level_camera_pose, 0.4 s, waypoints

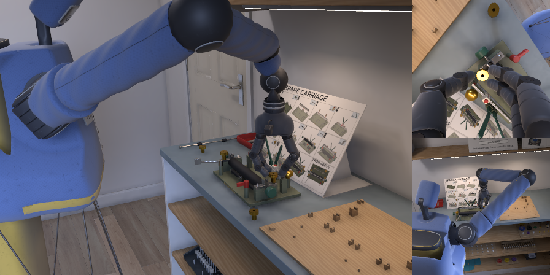R 175 498 1241, 0 100 1, -91 0 40, 25, tips 0 -24 176, 15 23 178, -15 23 178. Base. Camera 597, -1 30 95, 100 5 0
R544624560500600501409500540025t500500500i500500500m500500500 B500500500

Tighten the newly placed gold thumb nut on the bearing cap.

R544624561500600500407500464024
